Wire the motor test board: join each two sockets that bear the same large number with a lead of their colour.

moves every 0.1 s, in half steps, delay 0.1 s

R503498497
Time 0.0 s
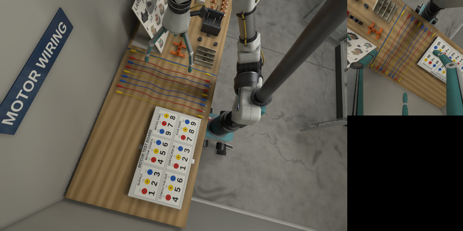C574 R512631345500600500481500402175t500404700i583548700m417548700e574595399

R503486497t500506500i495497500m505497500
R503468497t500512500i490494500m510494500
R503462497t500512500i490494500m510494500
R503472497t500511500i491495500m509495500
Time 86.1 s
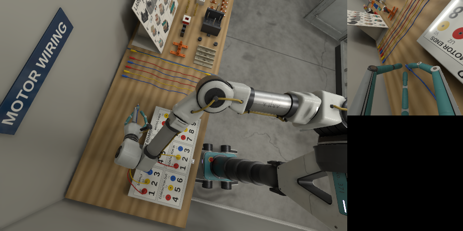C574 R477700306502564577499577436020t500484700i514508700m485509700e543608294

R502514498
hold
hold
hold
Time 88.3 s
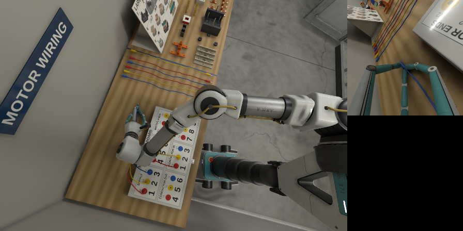C574 R475710310501564576499577436010t500480700i507499696m493499696e544617293

Ri485500495m515500495
hold
hold
Ri485499494m515499494
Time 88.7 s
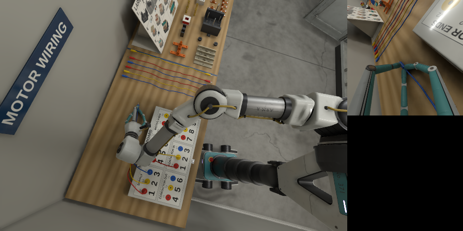C574 R475710310501564577499577436010t500480700i507500697m493500696e544617293

Ri485498494m515498494
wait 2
R505484497
R505466495
R510436492498500500500
R515410489494500499500
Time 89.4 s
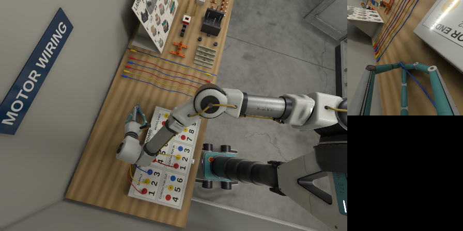C574 R475707309501564577499577436010t500480700i507500697m493500696e544614295

R527384481482500500500e507402571
R538368476467500501500
R550368468449500501500
R560380462437500498500
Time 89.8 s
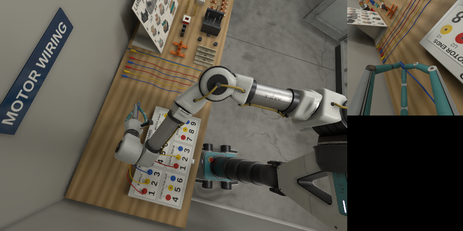C574 R479688306500573568499568427010t500480700i507500697m493500696e547596311

R567396456429500499500
R574410451427500498500
R582424444424500500500e587470624
R587438441425500498500
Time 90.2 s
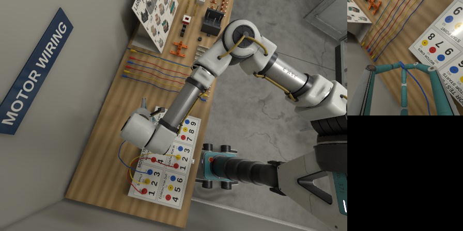C574 R490672296500594533499533406010t500480700i507500697m493500696e561586334

R590452436425500498500
R592464434423498497500
R594474435423498497500
R597480433423498497500
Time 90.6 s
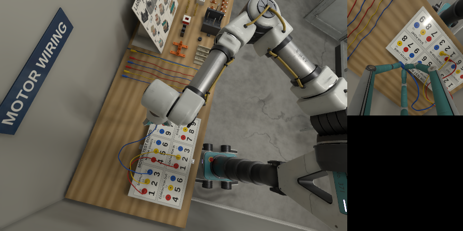C574 R505665283499599490500490401010t500480700i507500697m493500696e578588352

R598486429425500498500e606546577
R600496426429500499500e605542564
R601518422441500499500
R597546425455500498500
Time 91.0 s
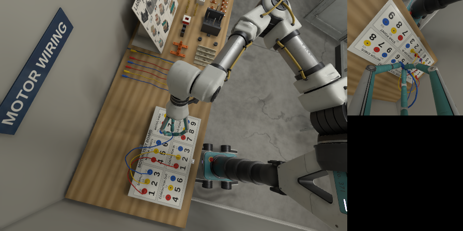C574 R524662266500584446501446416010t500480700i507500697m493500696e595595364

R568582443474500498500
R536608469486500499500
R511608488
R502592498e497528497
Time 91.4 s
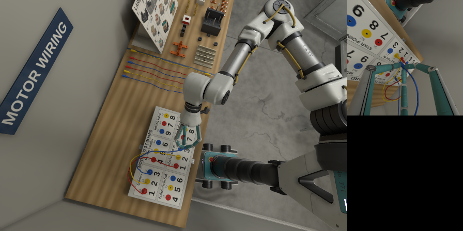C574 R533676259500577436500436423010t500480700i507500697m493500696e599604365

R502564498
R502542498
R501520496
R502510498
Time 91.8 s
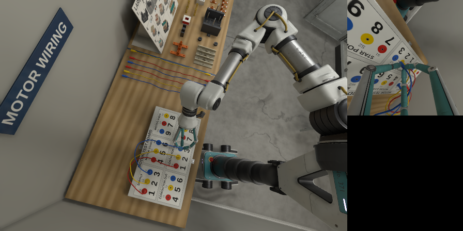C574 R533687259500576435500435424010t500480700i507500697m493500696e598606365

hold
hold
hold
hold
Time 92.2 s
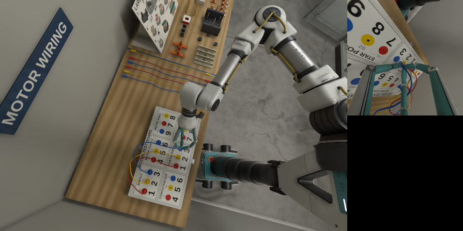C574 R533688259500577436500436423010t500480700i507500697m493500696e598606365

hold
hold
hold
R502502498503500503500
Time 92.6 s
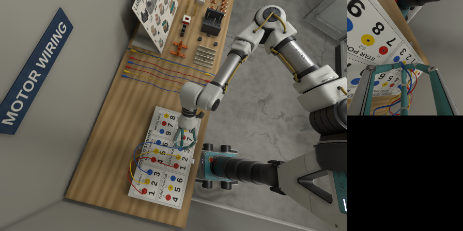C574 R533688259500577436500436423010t500480700i507500697m493500696e598606365

R504506499505500503500
R504510499
R502510498
R502512498
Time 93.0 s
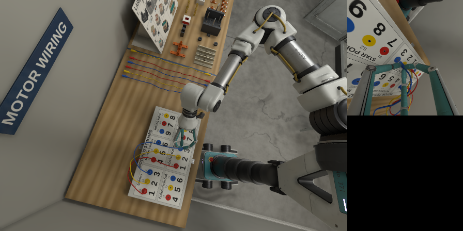C574 R533689259499578437501437422010t500480700i507500697m493500696e598607364

R502510498
R502508498
R502504498
hold
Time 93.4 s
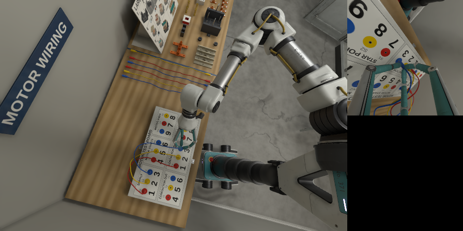C574 R533691259499578437501437422010t500480700i507500696m493500696e598607364

hold
R504510501502500500500
R505518503504502499500
R507532508505504497500
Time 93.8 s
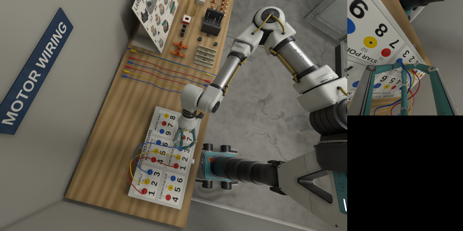C574 R533692260499578438501438422010t500480700i507502696m493502696e598607364

R508540508505504495500
R510542510505502497500
R510542508
R509534506i486490494m516489493
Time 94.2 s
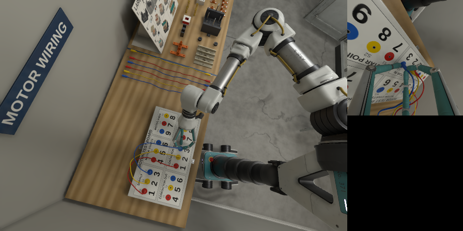C574 R533696261498579439500439421017t500480700i506510697m492510697e598609364

R510526502m513490495
R506510493i488488495
R501494486
R500486484
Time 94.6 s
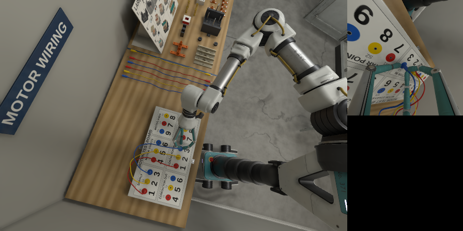C574 R533696261498579439499439421016t500480700i506509696m492509696e598609364

R500486484
R503488488
hold
Ri488497496m512497496
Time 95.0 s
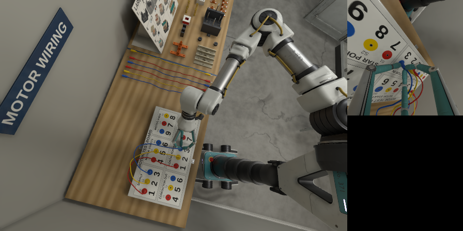C574 R533694259499580440499440420010t500480700i507501696m492502696e597608364

Ri489497496m512497496
Ri489496496m512497496
Rt500503500i505506504m495506504
R502498498t500504500i508508504m493508504
Ri509509504m492509504
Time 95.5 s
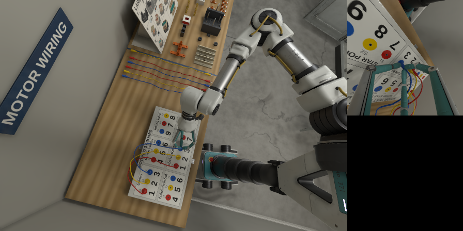C574 R533694259499580440499440420015t500482700i510505699m489506699e596608364

R502496500i505504501m496504501
R502494502i501501500m499500500e505492503
R502484511i499499499m501499499e511486507
R502470519
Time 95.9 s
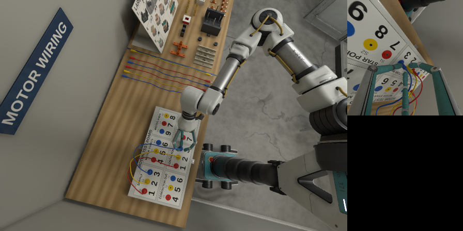C574 R533693260499580440499440420021t500484700i515509700m485509700e597607364

R503442533
R503414542502502500500
R508388545513514499500
R514378546525526497500
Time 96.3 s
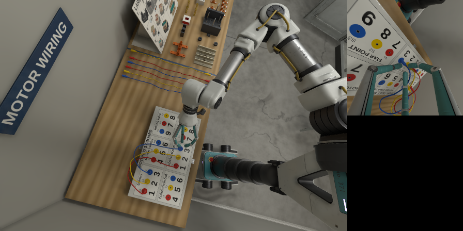C574 R533683266498580440498440420020t500484700i514508700m486508700e603602367

R525400553540542495500
R535434563549552490500
R540472568555558483500
R538492568556562480500
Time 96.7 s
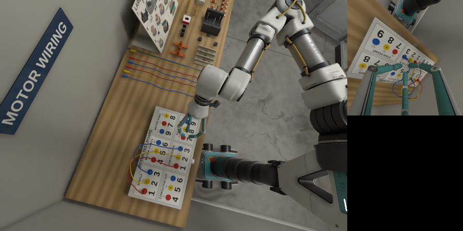C574 R537668277489592462475461411020t500484700i514508700m486508700e609597369

R535504565553562473500
R531510564552562470500e447476478
R531514564549562464500e440474474
R530518566546562461500
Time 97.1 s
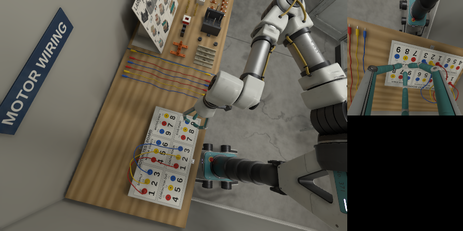C574 R544670293500600499436499423020t500484700i514508700m486508700e600593366

R528522568543562456500
R528524570537562453500
R525530571534562450500
R525536571528562447500
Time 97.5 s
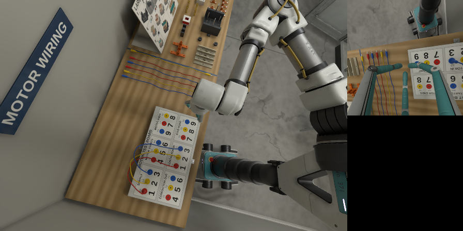C574 R550674305526595515419530450020t500484700i514508700m486508700e591592361

R525542573523562444500
R525550573516562444500
R528568578512558445500e478538487
R530586578507552450500
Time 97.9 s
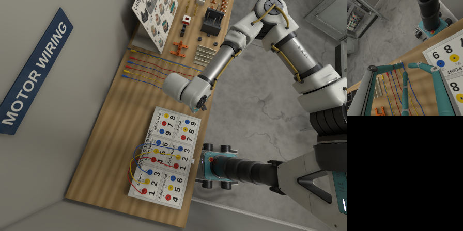C574 R556681318561579509422561486020t500484700i514508700m486508700e586597358

R526600565504536464500
R521604546502522480500
R512586521
R507560508
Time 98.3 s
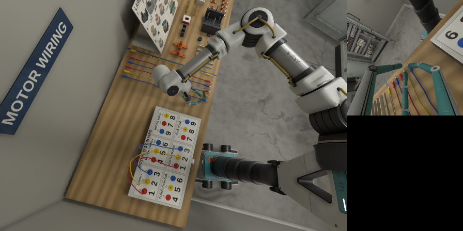C574 R561697328577564496436577503020t500484700i514508700m486508700e582607356

R502532498
hold
hold
hold
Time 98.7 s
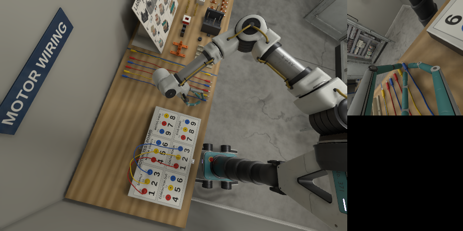C574 R562703328577564496436577504020t500484700i514508700m486508700e582609355

hold
R504500501
R507504504
R513512507
R517518508
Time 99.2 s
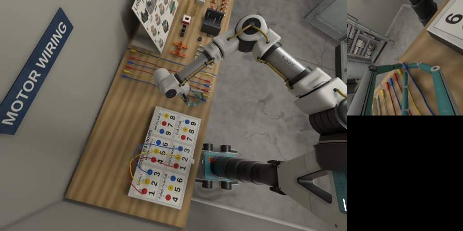C574 R562704329576564496436577504020t500484700i514508700m486508700e582609355

R519524508500498500500
R517524508
R514520503e498506498
R508514500
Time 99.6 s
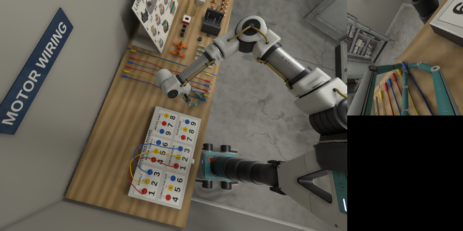C574 R565708331577564497436577503020t500484700i514508700m486508700e583611356

hold
hold
Ri501504501
R506502499m500505502
Ri501505502m499505502
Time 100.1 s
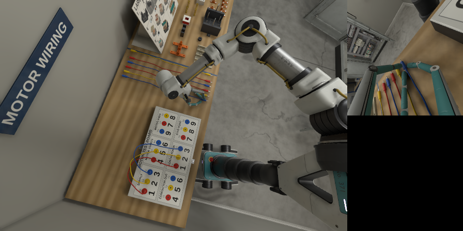C574 R565709331577564497436577503017t500484700i513505698m487505699e583610355

Rt500496500i487495498m513495498
Ri478491491m522491491
Ri481492491m519492491
Ri485497493m516497493
Ri486501496m515501495
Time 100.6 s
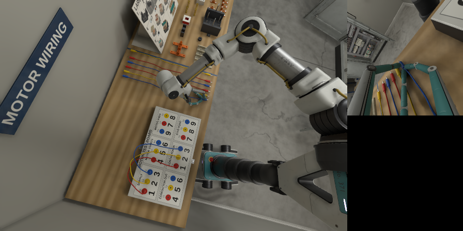C574 R565710331577564497436577503010t500480700i507499696m493499696e583611356

hold
Ri486500496
hold
hold
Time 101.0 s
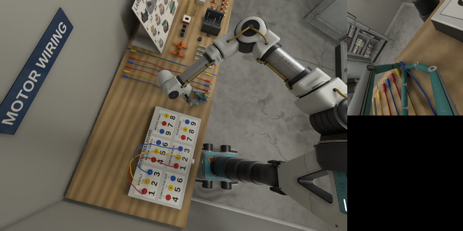C574 R565710331577564497436577503010t500480700i508501697m493501697e583611356

hold
R499482496
R497464493
R494432489499498504500
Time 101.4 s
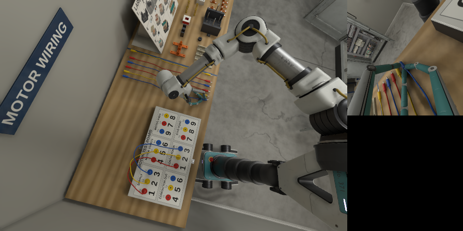C574 R565708331577564497436577503010t500480700i508501697m493501697e583610356

R490406481500496508500
R479380467500488520500
R470370452499478533500e532434523
R462376440497466549500
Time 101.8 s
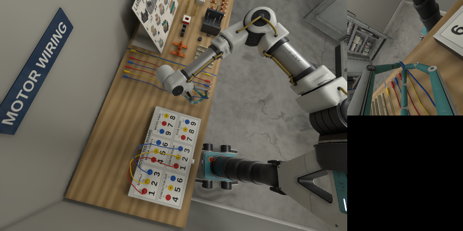C574 R561690326569572501428569498010t500480700i508501697m493501697e588601360

R457390433493460558500
R454410428488458563500
R451424426484456564500
R447438425480456563500
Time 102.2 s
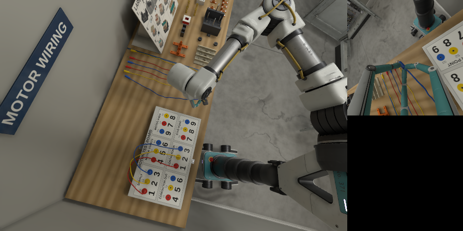C574 R551675316537592510411539475010t500480700i508501697m493501697e595593364

R446448422476456562500
R442458421470456561500
R439466423467456558500
R437474425463454555500
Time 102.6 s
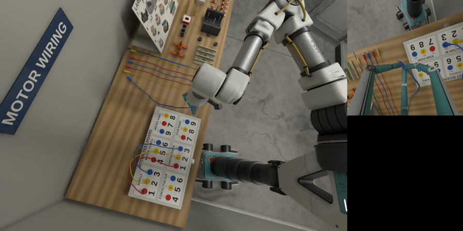C574 R536667300496600497416495446010t500480700i508501697m493501697e602593367

R437480425459454554500
R433484426454454551500
R433486426450456548500e555518520
R423490421449458544500
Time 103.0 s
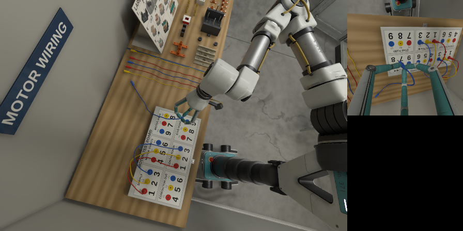C574 R523664285472590467440457432010t500480700i508501697m493501697e611596370

R416500416450460540500
R413524411459468530500
R418552416469476522500
R444584440481488512500
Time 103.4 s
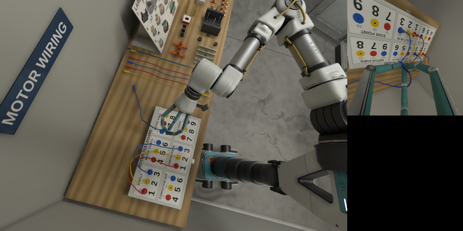C574 R509666271466575444461434435010t500480700i508501697m493501697e605600368

R472604467e465538484
R496600489e485528493
R503580497e489522493
R501554496e491518494
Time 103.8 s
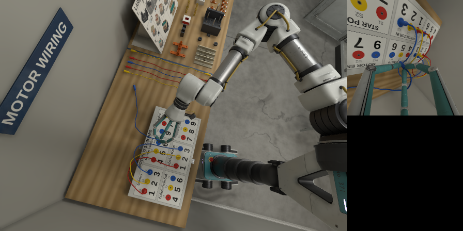C574 R505683267466572440464431438010t500480700i508501697m493501697e600605365

R498534491
R498518491
hold
hold
